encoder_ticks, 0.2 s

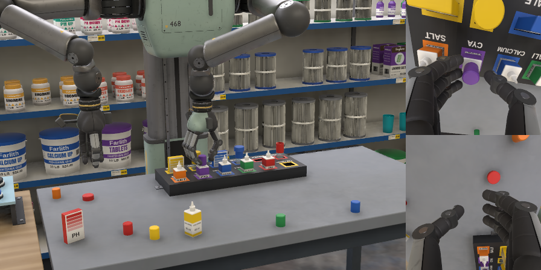R joints 91 81 -122 134 -67 -20 -42, 285 -361 137, 1 0 -100, -100 0 -1, 28, tips 0 -24 145, 23 22 147, 0 22 146, -23 22 146. L joints 82 -1 -117 116 -69 -19 121, 266 -27 97, 0 0 -100, -12 99 0, 33, tips 0 26 145, 23 -23 146, 0 -24 147, -23 -24 146. Torso joints 913. Base. Camera 1869 -569 608, -92 31 -25, 33 94 -3
3088,2974,662,3570,1288,1815,1569,28,0,-24,145,23,22,147,0,22,146,-23,22,146,2976,2039,722,3362,1264,1836,3430,33,0,26,145,23,-23,146,0,-24,147,-23,-24,146,913,0,0,2048

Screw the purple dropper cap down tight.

3087,2974,661,3570,1288,1815,1570,28,0,-24,145,23,23,147,0,22,146,-23,22,146,2951,2050,745,3360,1231,1823,3702,24,0,23,145,23,-23,147,0,-23,147,-23,-23,146,913,0,0,2048
